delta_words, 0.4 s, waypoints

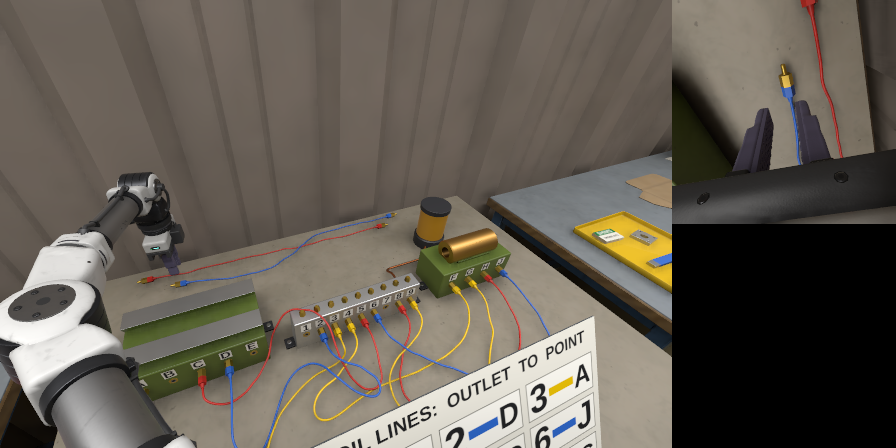R -406 550 544, 0 100 -1, -27 1 96, 23. Base. Camera 629, 0 61 79, 100 0 0

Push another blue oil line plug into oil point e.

R left 4 down 63 away 4 tipaway 0
